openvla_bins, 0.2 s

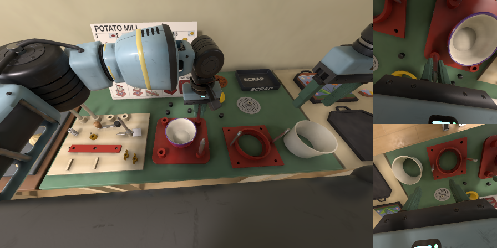R 320 -57 312, 1 55 83, -100 6 -3, 69. L 47 -42 465, 2 55 84, -100 8 -3, 13. Base. Head -4 56. Camera 452, 0 -55 -83

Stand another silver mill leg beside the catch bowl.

128 128 128 128 128 128 159 129 128 127 128 128 128 0 128 128 128 128 128
